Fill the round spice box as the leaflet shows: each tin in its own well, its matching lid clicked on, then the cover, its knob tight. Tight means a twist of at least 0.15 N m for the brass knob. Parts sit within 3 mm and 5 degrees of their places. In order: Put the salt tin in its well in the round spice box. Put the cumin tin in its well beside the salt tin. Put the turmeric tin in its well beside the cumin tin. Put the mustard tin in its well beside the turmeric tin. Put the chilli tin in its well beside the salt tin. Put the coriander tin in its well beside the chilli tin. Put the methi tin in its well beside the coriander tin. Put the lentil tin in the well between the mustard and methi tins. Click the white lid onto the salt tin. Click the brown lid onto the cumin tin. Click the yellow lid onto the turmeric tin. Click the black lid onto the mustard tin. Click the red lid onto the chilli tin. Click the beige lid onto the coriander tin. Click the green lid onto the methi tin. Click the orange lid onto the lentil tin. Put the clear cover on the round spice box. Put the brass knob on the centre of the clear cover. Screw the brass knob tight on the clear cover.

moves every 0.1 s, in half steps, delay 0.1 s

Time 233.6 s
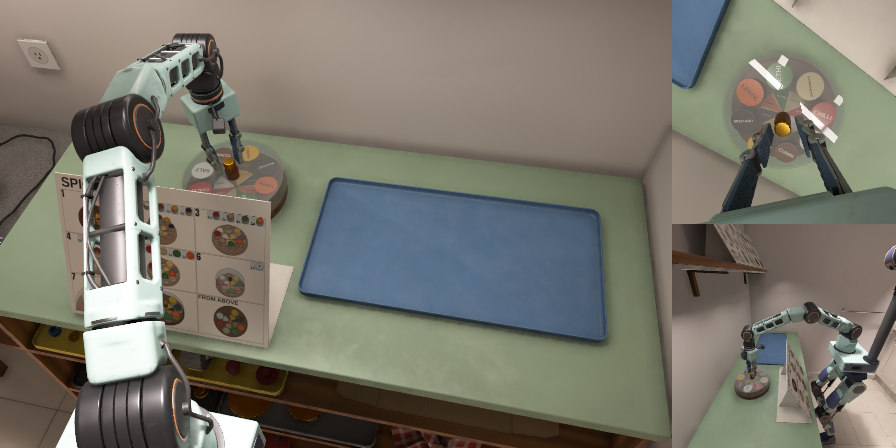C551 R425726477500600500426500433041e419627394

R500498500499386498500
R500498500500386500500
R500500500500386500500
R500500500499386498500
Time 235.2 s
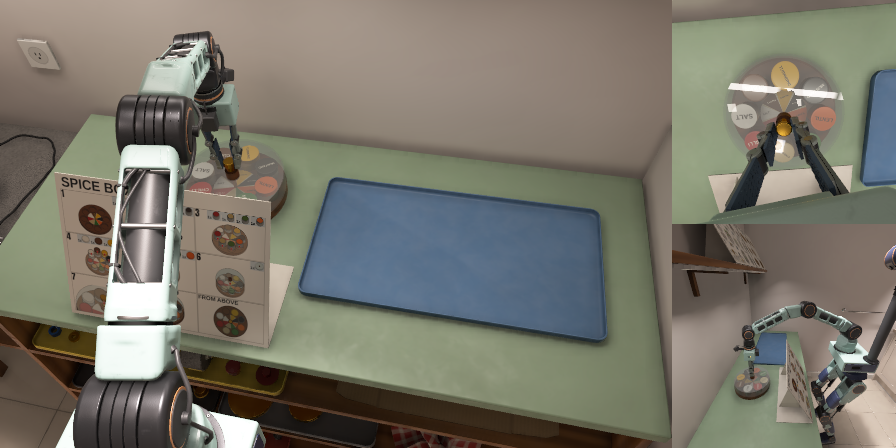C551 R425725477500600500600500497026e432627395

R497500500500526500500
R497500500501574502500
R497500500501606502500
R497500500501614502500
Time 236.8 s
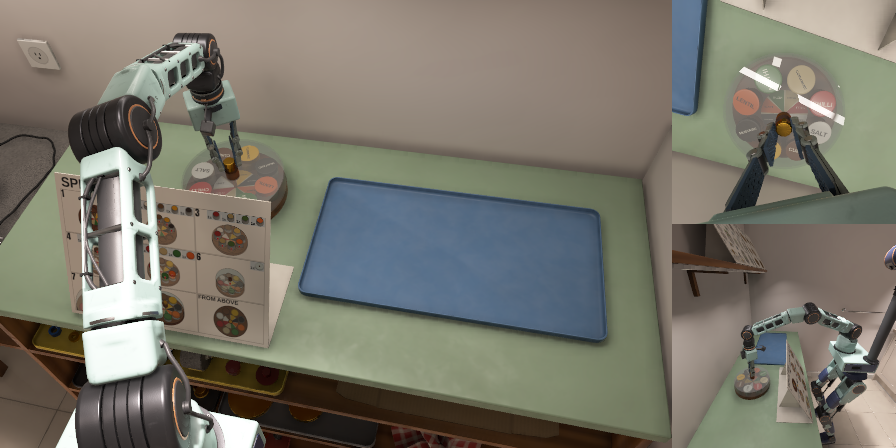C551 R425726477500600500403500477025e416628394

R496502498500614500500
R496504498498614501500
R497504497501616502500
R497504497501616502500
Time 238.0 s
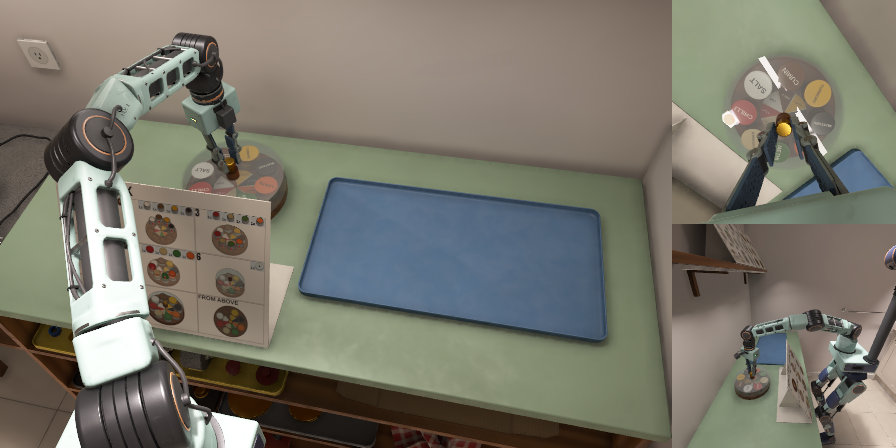C551 R425726477500600500573500569025e406635394

R497506500500588500500
R497504500498544501500
hold
R497504497
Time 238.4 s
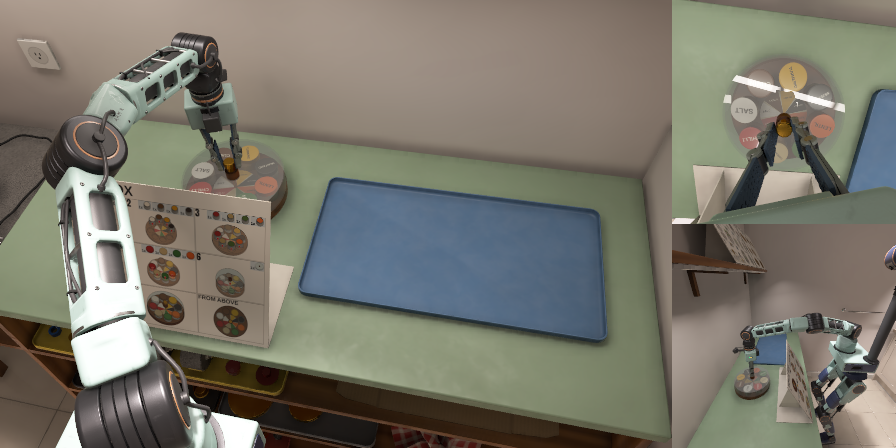C551 R425726477500600500599500513025e403638394

R497504497500500500500
hold
hold
R497502500498500501515
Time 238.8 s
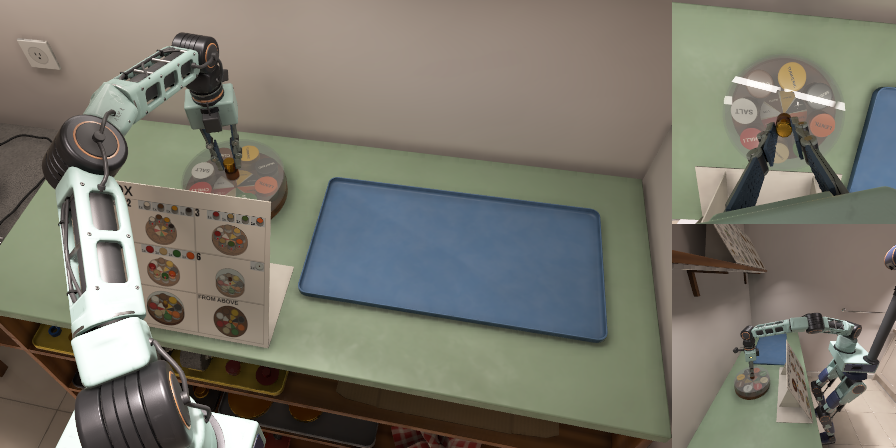C551 R425726477500600500599500512025e403637394

R497502500498494501500
R497502500500460500500
R497502500500424500500
R497502500497408500500
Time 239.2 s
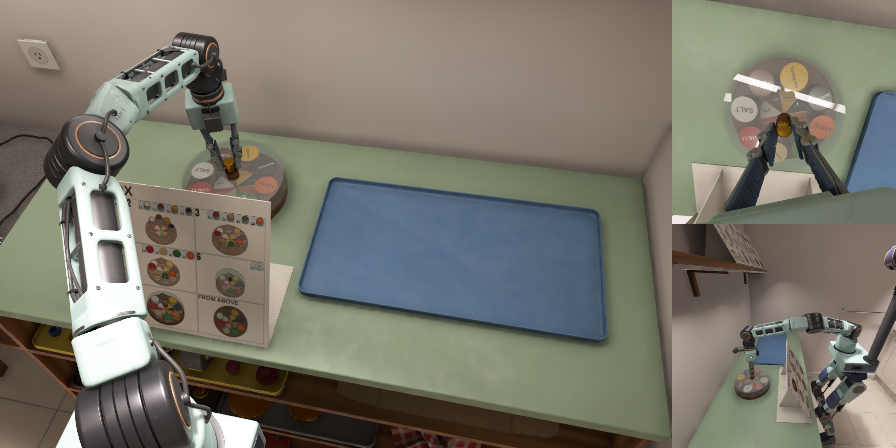C551 R425726477500600500597500523025e404637394

R497502500497406500500
R500500500500406500500e507490499
R503498500500414500500
R502498499500446500500
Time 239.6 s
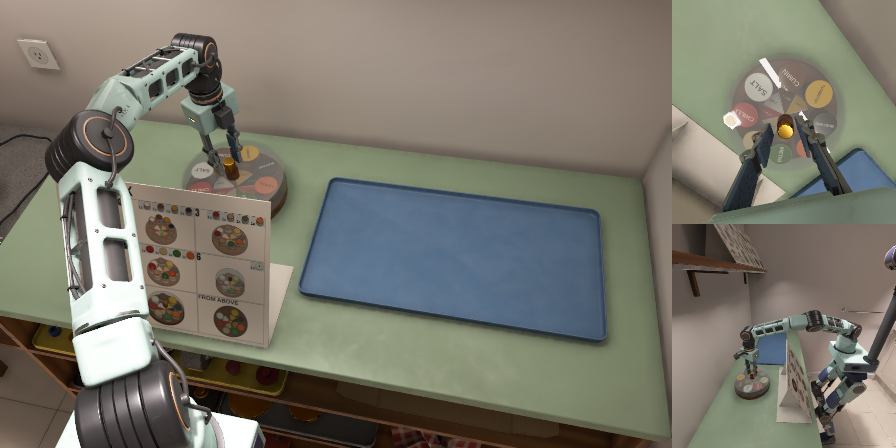C551 R425726477500600500560500580040e406635394

R501500502500482500460
hold
hold
hold
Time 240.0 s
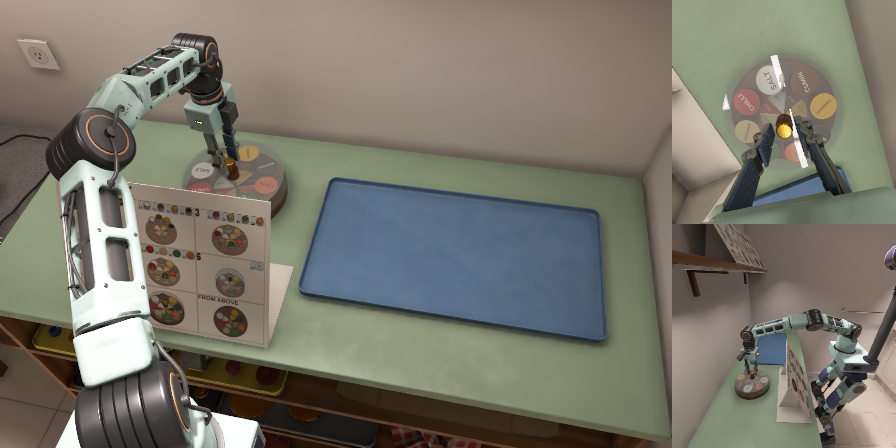C551 R425726478500600500539500592031e407634394

hold
hold
R500500500500504500500
R500500500500528500500
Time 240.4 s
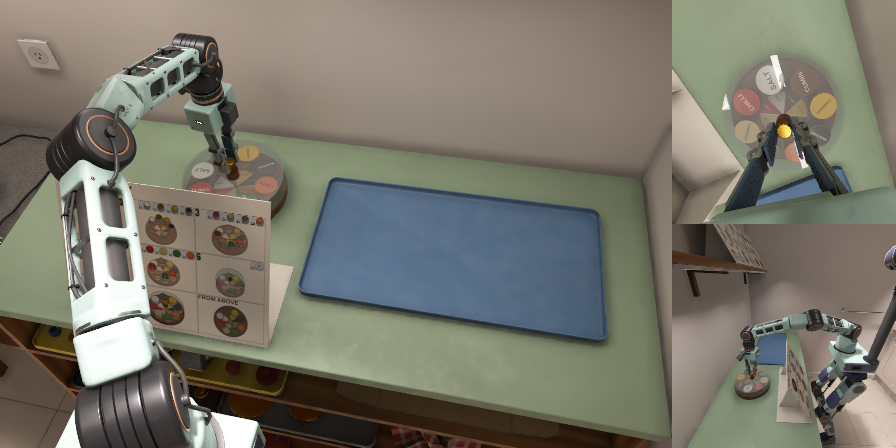C551 R425726478500600500539500592025e407634394

R500500500500550500500
R500502500500538500500
hold
hold
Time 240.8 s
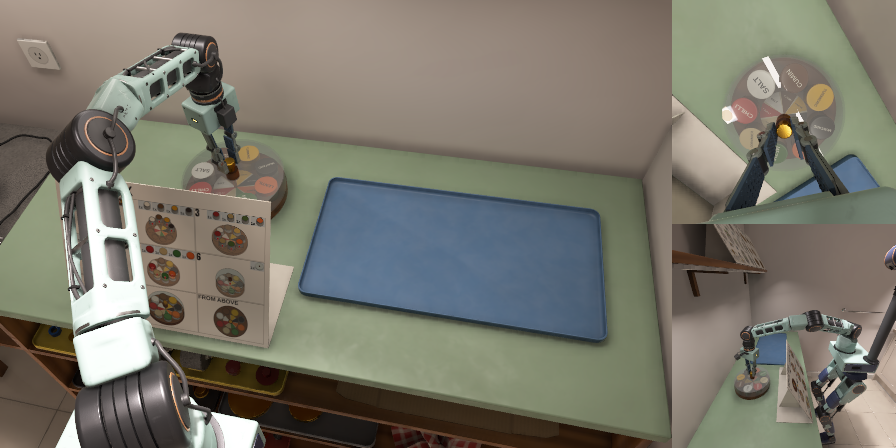C551 R425726478500600500560500580025e406635394

hold
R499502498500502500521
R497500500
R498480501
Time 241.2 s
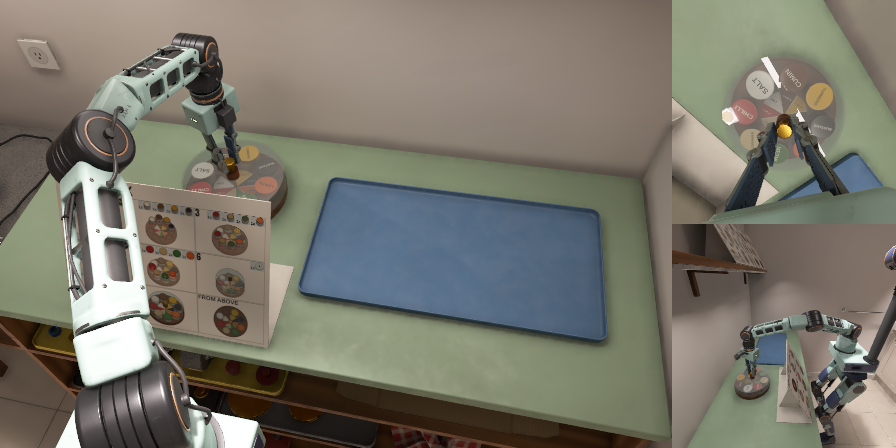C551 R425727477500600500562500579029e406635394

R500458500
R501430489
R501412473
R501410453e476428458
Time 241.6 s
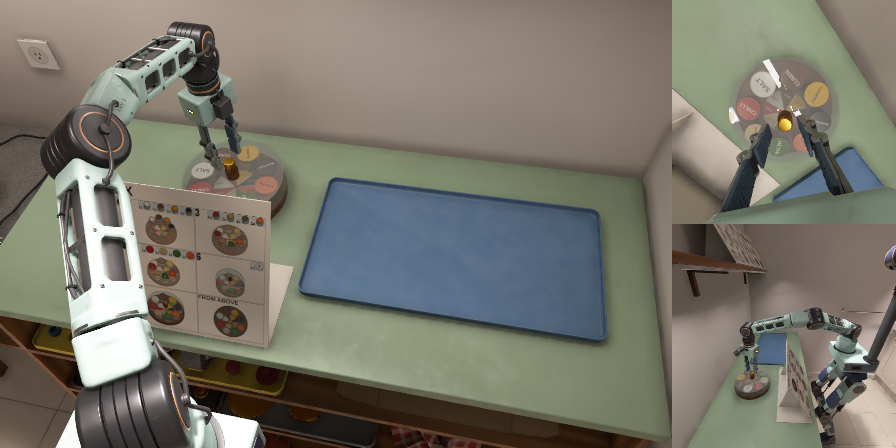C551 R425718477500600500562500579046e406630392

R500422440e470428450
R501446445
R502466458
R502484477
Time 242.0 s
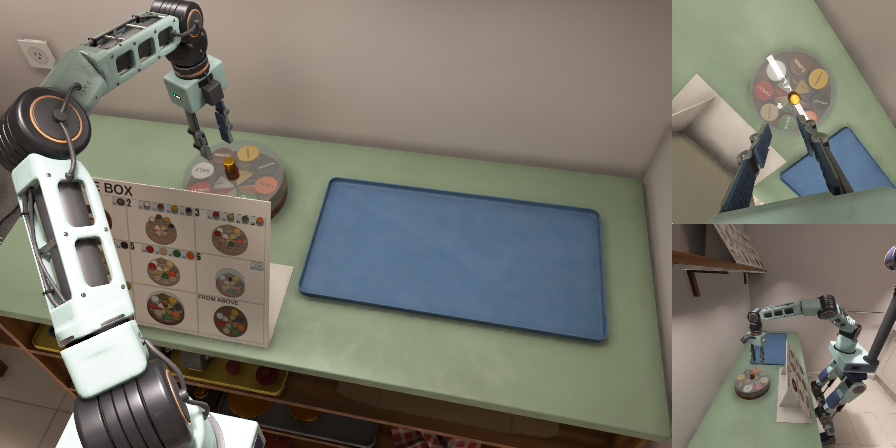C551 R425701466500600501562499579046e401615382

hold
hold
hold
R499510511
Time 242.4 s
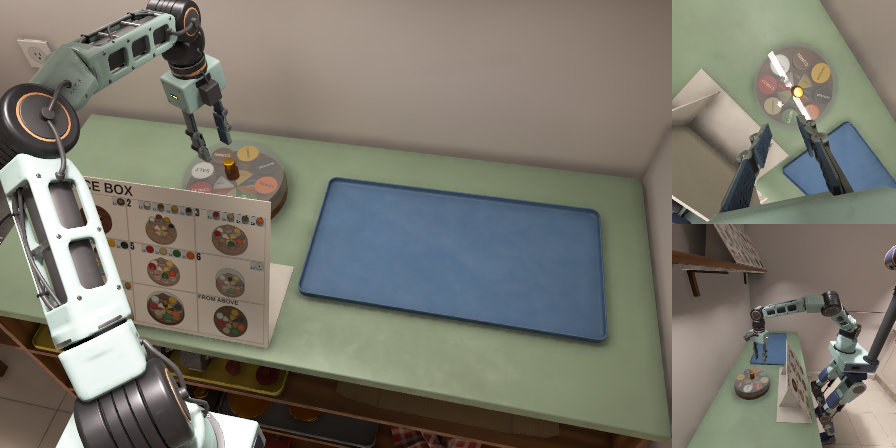C551 R425699463500600500562500579046e400612380

R499522527
R498540545
R499556555
R499570552
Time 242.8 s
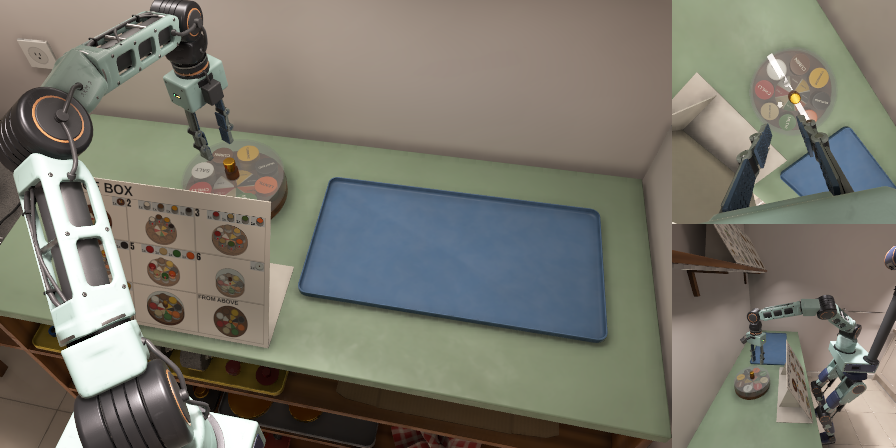C551 R425704468500600500562500579046e402618385

R498576542
R499574527
R500562513
R500546503
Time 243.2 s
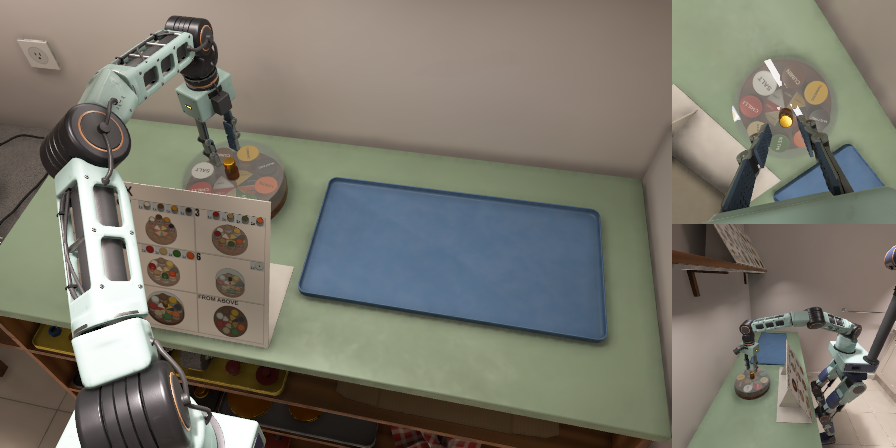C551 R425717477500600499562501579046e406632393

R498530501
R498516501
hold
hold
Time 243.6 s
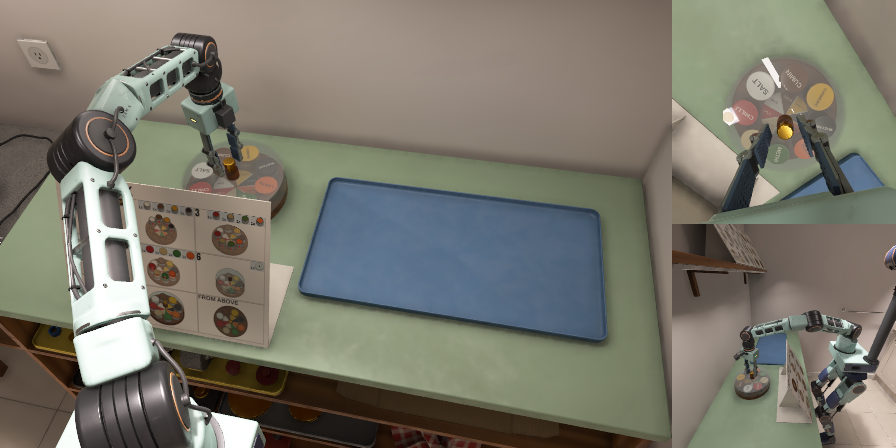C551 R425727478500600500562500579046e406636395

R500498500500500500460
R500500500500500500460
R502500499500500500460
R500500500500500500467
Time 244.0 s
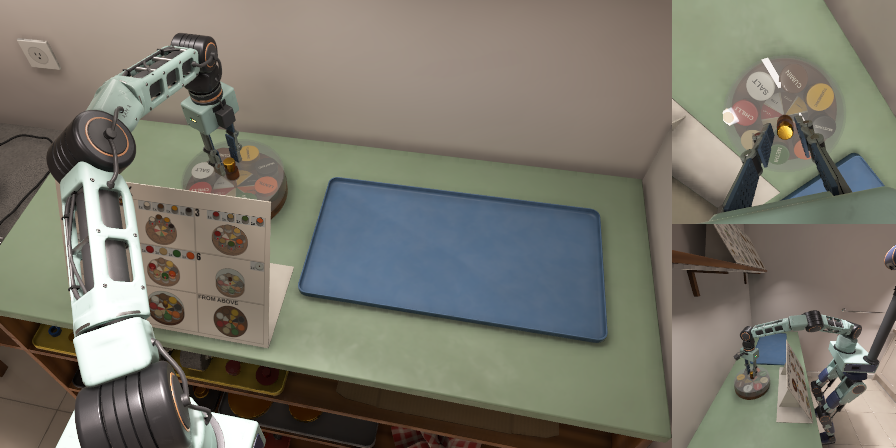C551 R425727478500600500562500579033e406636394

hold
hold
hold
hold
R499500498500526500500
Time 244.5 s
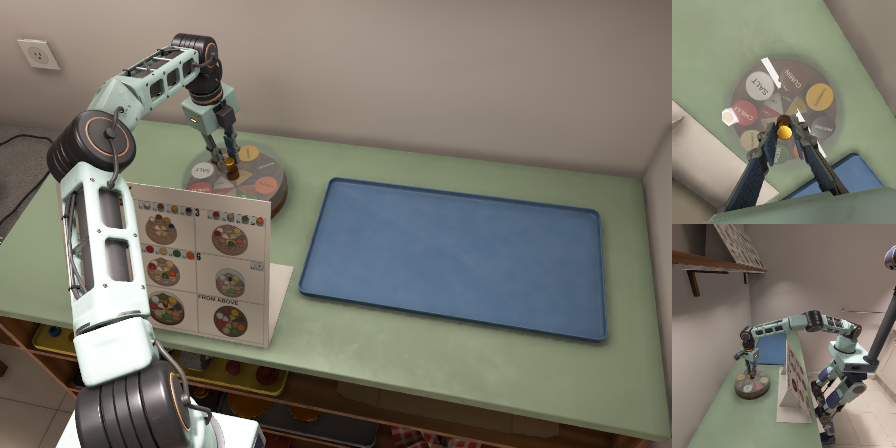C551 R425727478500600500562500579025e406636394

R499500498501550502500
R499500498500538500500
R500500497498514501500
hold
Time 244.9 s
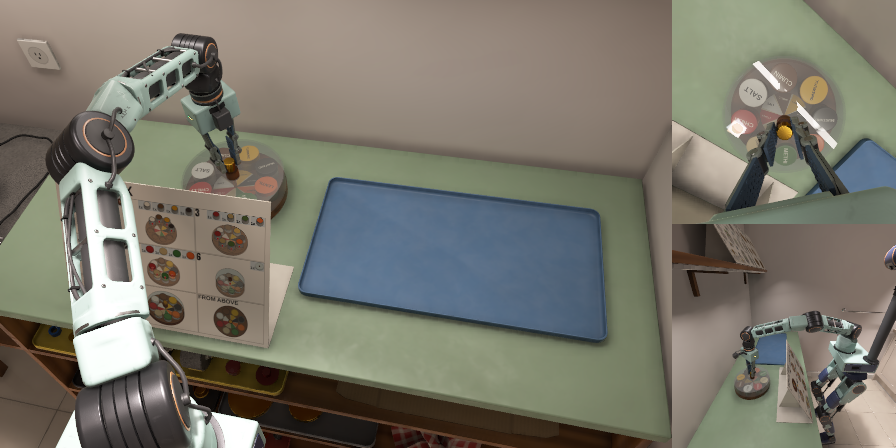C551 R425727478500600500578500563025e406636394

hold
R497500497500526500500
R497500497500544500500e491508502
R497500497498534501500
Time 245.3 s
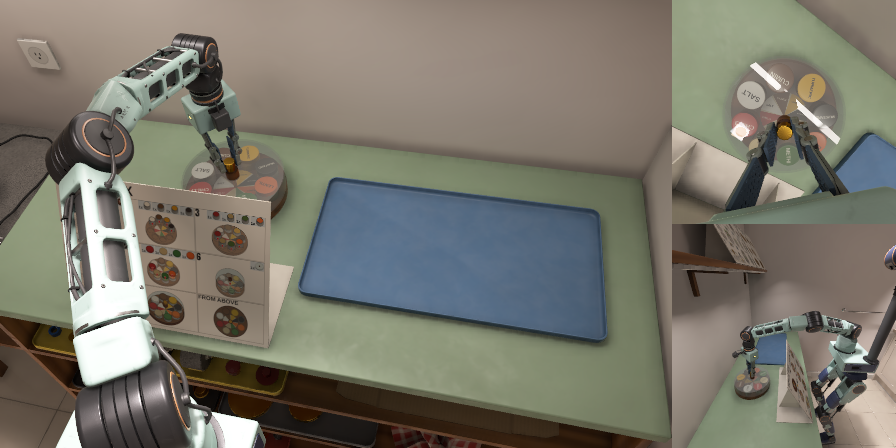C551 R425727478500600501582500557025e405636394

R497500497
hold
R497500497500502500500
hold
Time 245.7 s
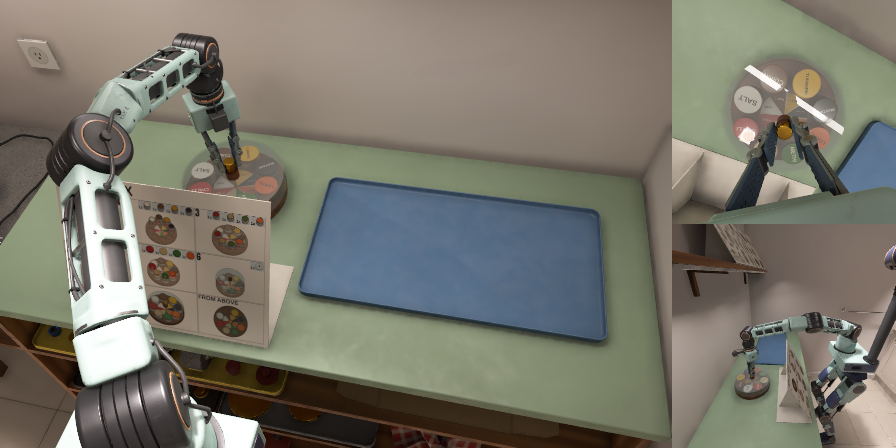C551 R425727478500600500589500545025e405637395

hold
R497502500500502500521
R497498500
R497482500
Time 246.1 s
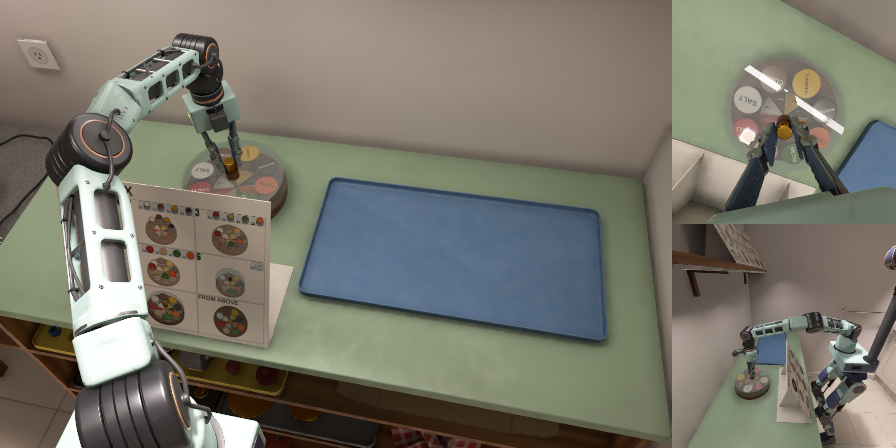C551 R425727478500600500590500544027e405637394

R500460500
R501430489
R501412473
R502412452e474432462
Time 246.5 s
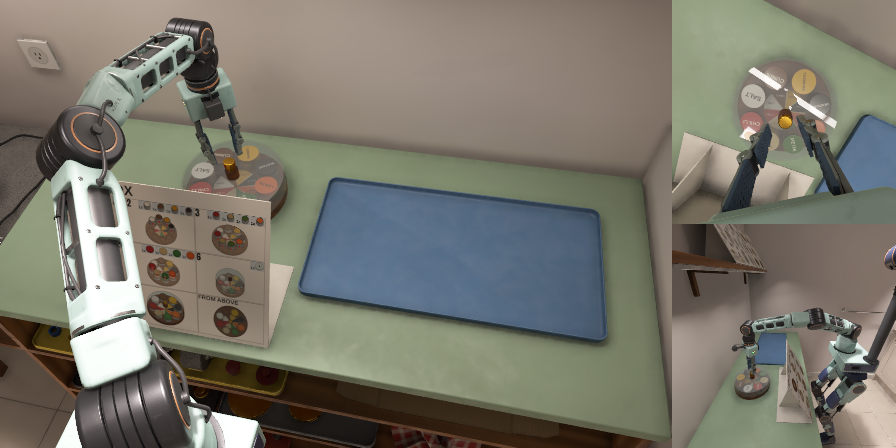C551 R425716476500600501590500544046e404632393

R503422441
R501444445
R502464458497500500500
R502484477
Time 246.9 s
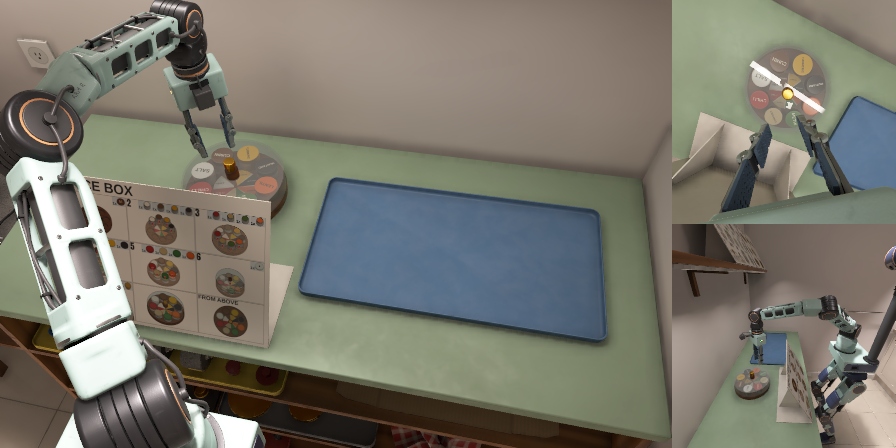C551 R425702466500600501590500544046e399617383

hold
hold
hold
hold
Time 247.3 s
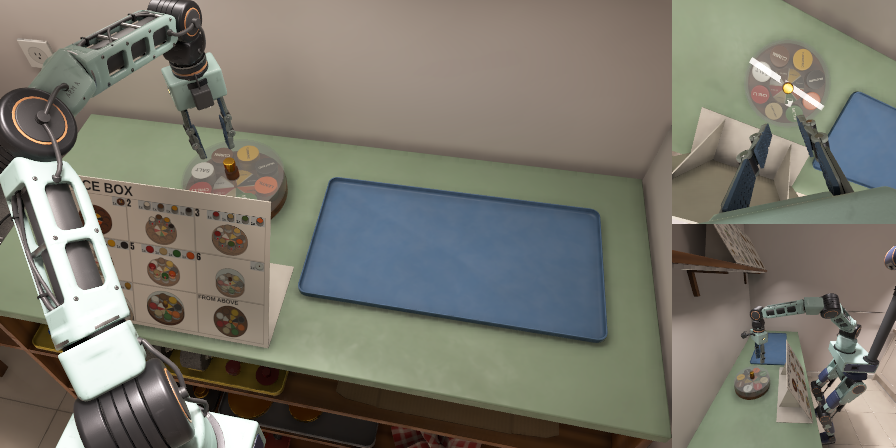C551 R425699463500600500590500544046e398614381

hold
hold
hold
hold
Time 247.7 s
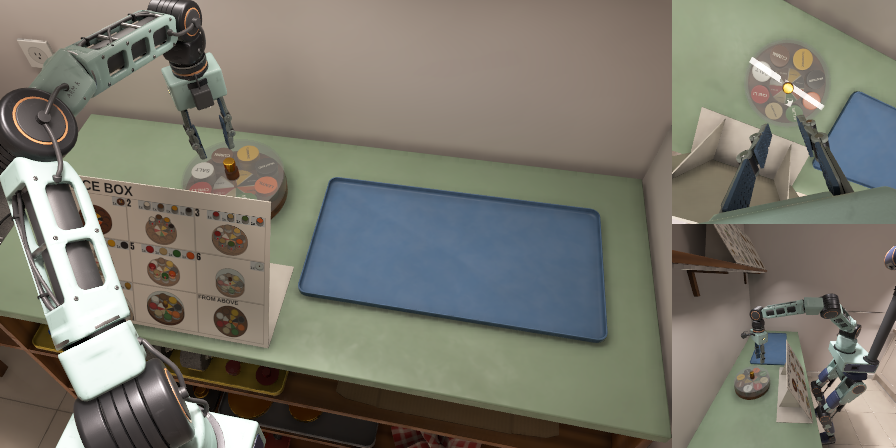C551 R425700463500600500590500544046e398614381

hold
hold
hold
hold
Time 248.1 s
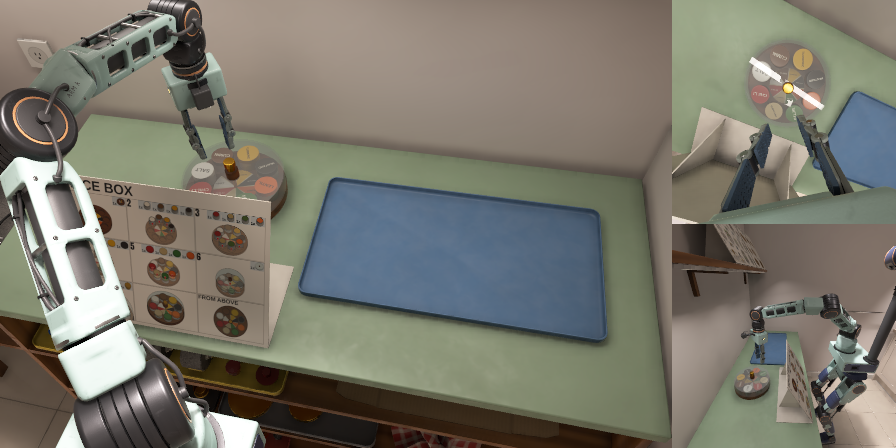C551 R425700463500600500590500544046e398614381

done
